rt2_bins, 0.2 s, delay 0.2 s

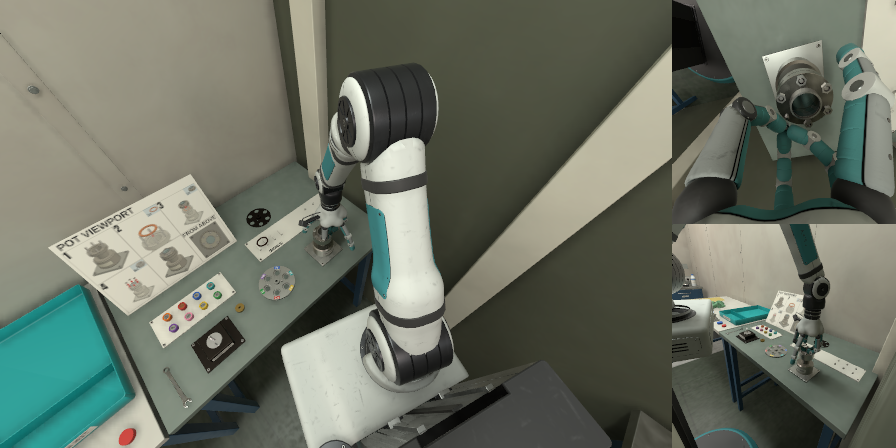R 496 -40 132, 0 0 -100, 68 -73 0, 5, tips 0 -9 133, 89 -29 145, 7 9 133, -6 9 133, -90 -29 145. Camera 10 157 885, 55 -24 -80, -40 -92 0

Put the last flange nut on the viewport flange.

0 129 128 125 128 128 116 255 128 128 128 128 128 128 128 128 128 128 128 128 128 128 128
